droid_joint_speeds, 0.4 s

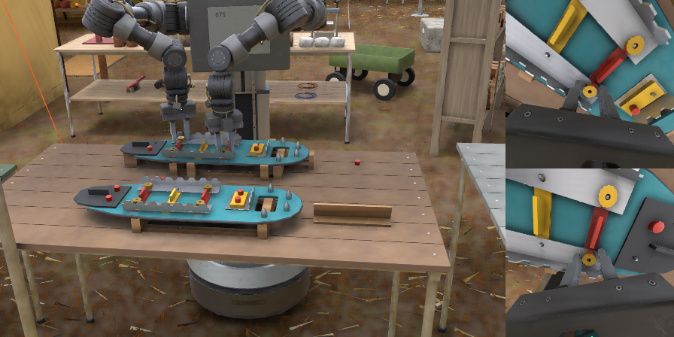R joints 104 24 -128 134 -58 -11 173, 369 -203 73, 0 0 -100, 34 -94 0, 31. L joints 103 -13 -125 85 -54 16 -151, 482 -48 72, 0 1 -100, -34 94 1, 31. Torso joints 730. Base. Camera 2114 62 734, -91 -1 -41, 0 100 -3

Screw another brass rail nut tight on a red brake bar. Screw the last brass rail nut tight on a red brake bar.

[0.05, 0.00, 0.03, 0.04, -0.02, 0.05, -0.19, 0.75, 0.02, 0.03, 0.07, 0.01, -0.07, 0.01, 0.22, 0.75, 0.001, 0.000, 0.000, 0.000]
